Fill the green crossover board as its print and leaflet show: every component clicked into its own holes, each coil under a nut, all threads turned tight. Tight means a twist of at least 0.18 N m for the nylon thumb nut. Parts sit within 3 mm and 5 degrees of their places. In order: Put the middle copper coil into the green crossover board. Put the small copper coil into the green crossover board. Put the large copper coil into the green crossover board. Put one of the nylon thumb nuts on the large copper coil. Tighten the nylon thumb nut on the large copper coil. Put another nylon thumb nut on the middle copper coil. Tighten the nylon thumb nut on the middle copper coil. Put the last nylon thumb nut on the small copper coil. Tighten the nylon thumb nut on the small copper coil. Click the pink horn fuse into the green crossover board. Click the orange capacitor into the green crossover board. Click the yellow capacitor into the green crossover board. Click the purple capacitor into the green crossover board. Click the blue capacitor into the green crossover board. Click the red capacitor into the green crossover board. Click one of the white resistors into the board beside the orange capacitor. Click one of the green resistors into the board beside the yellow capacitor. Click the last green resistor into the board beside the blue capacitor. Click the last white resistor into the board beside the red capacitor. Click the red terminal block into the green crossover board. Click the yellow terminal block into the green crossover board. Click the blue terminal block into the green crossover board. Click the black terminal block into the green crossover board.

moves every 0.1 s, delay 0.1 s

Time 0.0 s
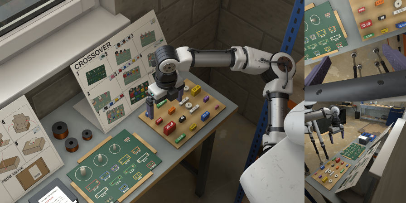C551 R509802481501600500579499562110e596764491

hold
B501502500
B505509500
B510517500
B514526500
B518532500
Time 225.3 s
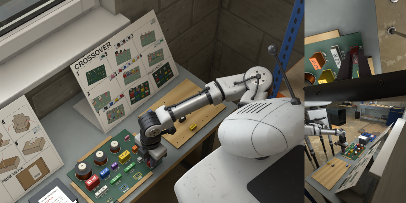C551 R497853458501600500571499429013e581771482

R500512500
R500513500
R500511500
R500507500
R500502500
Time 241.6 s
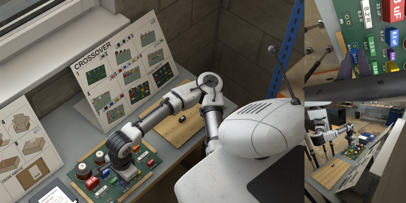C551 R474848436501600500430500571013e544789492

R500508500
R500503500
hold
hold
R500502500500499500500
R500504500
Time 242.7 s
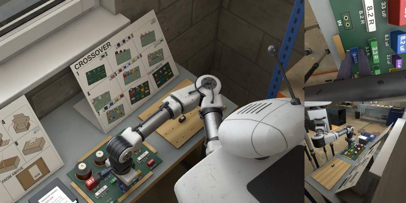C551 R474853435500600500429500570013e544793492

R501514501
R501512501
R501508501
R501503500e500498500
R501499500e499495499
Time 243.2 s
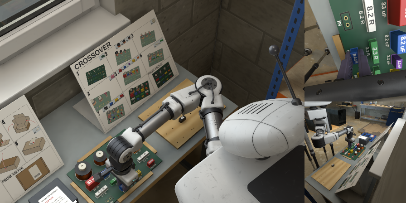C551 R474854435500600500429500570013e544793492

R501498500
hold
hold
R501498500500500499510
R501498500500500499508
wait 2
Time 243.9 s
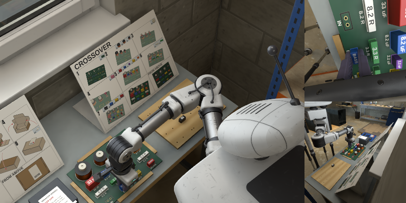C551 R474854435501600500429500570013e544792492

hold
hold
R499498501
R501489502
R503480505
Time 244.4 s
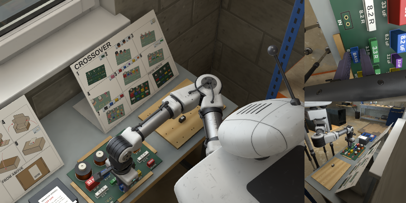C551 R474853436501600500429501570021e544792492

R511476515
R519478526500500500503
R526486535e551498497
R531494541e557502493
R533499543e557505489
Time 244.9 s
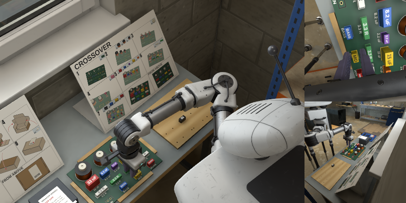C551 R482843446501600500429500570021e558789491

R533500544e553507486
R532500544e549507484
R532500544
R533500544
R533500544501500500500e536507481
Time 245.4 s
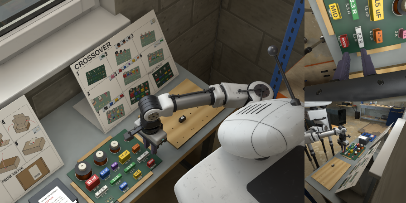C551 R497842466501600500429501570024e587793484

R532500543e533504481
R533501543e527504482
R533501544e522505484
R532500543e518502486
R528501538e514501489
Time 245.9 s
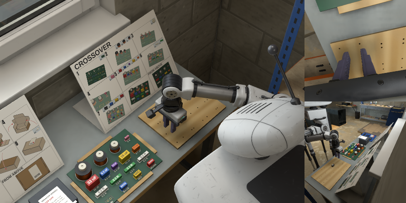C551 R516842492501600500429501570024e603796474

R523502531e510502492
R515506521e506503495
R509509512
R504509505
R501505501
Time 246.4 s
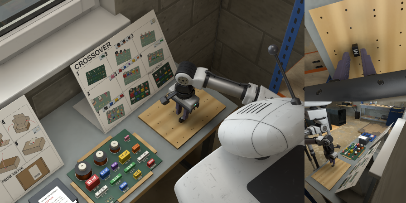C551 R527845506501600500429501570024e608798470

R500503500
hold
hold
hold
R499507499500501500500
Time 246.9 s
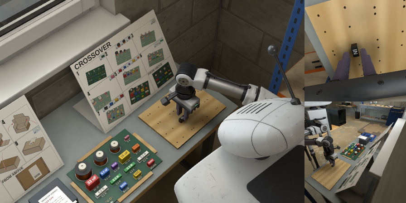C551 R527846506501600500429500570024e608799470

R499513499
R500515500
R500513500
R500508500
hold
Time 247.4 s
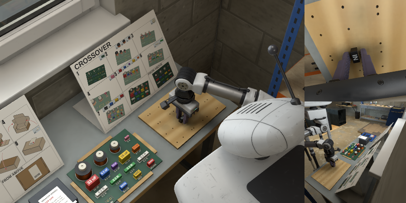C551 R527852506501600500429500571024e608802470

hold
R500500500500500500476
hold
hold
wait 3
R500498499
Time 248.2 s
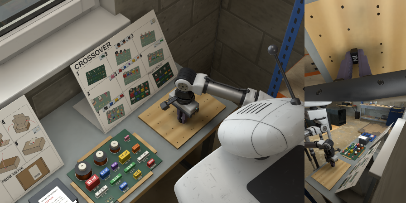C551 R527853506500600500429500571013e608802470

R499491498
R496483495
R487481484e494488506
R478484473e490489509
R471491464
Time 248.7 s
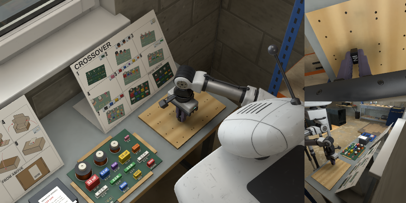C551 R524847503500600500430500571013e607799471

R468497459e481495514
R466500457e479495516
R466500458e473496518
R467499458e468497519
R467500457e466495519
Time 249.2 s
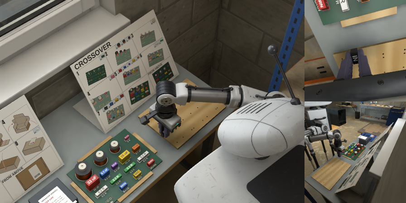C551 R508844482501600501430500571013e597796478

R466500457
R466500457
R467500458
R467500457e450493515
R467500457e444491511
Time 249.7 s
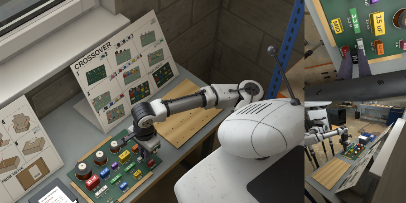C551 R490845460501600501430500571013e574794488

R466500457e441493508
R467501458e441495504
R467500458e441494500
R469501460e444495496
R472502464e449497493
